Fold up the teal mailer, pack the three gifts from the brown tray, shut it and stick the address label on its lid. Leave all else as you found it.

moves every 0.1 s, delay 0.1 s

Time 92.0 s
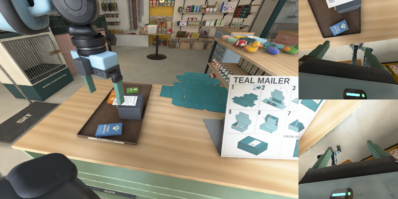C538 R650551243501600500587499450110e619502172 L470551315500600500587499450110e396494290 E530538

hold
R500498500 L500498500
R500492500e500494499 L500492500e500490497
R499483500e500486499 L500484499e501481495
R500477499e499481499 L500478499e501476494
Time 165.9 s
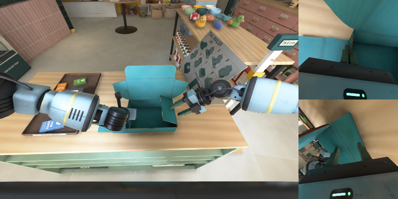C550 R534618323431572503570568477055e624550272 L473630335502575567600501496002e407549290 E500550

R496509499510498483500
R497510500510498483500
R497511499510498482500
R498512499510498482500e480488514
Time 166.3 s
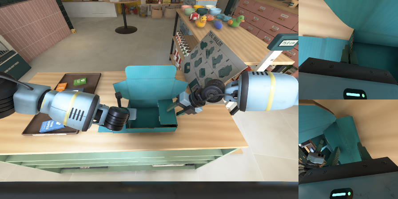C550 R532620324449585514584553489055e618539278 L473630335502575567600501496002e407549290 E500550

R498511500510497482500e481496513
R499511502511498482500e478497514
R499511503511499483500e474497515
R499510504512501483500
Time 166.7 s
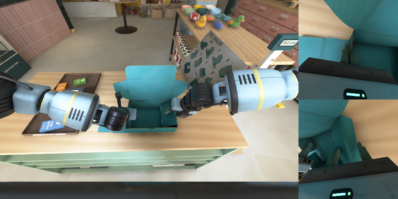C550 R531624323471592527595531498055e609535284 L473630335503574567600501496002e407549290 E500550

R500512504512502484500
R500513505513501485500
R500512505512501486500
R501508503508501491500
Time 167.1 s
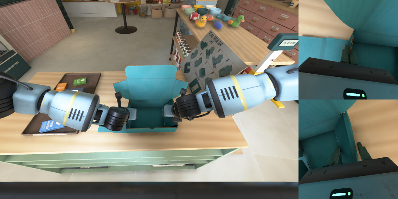C550 R531628325492590544600509501055e598536290 L473630335503574567600501495002e407549290 E500550

R501503502
hold
hold
R504502501500500499460
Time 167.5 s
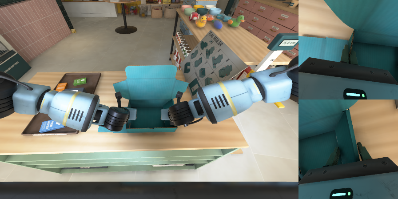C550 R530629326499587550600501500055e593538292 L473630335503574567600501495002e407549290 E500550

R507502501500500499460
R509502502500501500460
R509502502500501500490
R510503502500501499490
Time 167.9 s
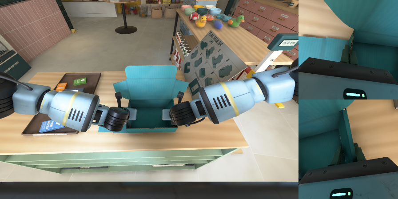C550 R532630325499587550600501501033e595538291 L473629335503574567600500495002e407549290 E500550

R511504502500501498490
R511506502501501498490
R509508502501501498490
R508510502500502498490
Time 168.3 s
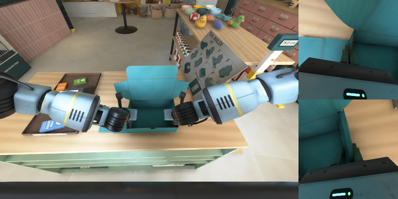C550 R534630326497587550600502501026e597538290 L474630335503574567600501494002e408549290 E500550

R507511502500502498490e501510500
R507511502500501498490e503511499
R506510502501501498490
R505509502501501498490
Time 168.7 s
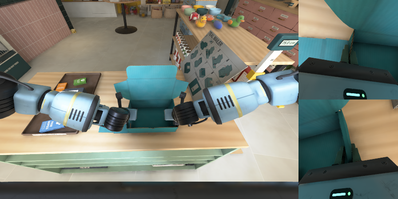C550 R534631326498587549600502501020e598540290 L474630335503574567600500494002e407549290 E500550

R505509502501501499491
R504509502501501499492
R503509502502501499492
R503509502502500499493
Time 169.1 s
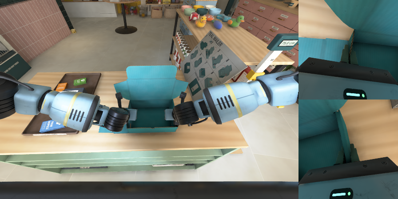C550 R535631326499587549600501500014e598540290 L474630335503574567600500494002e407550290 E500550

R502509502502500499494
R502509502501501499494
R501509502502501500495
R500508501502501500500
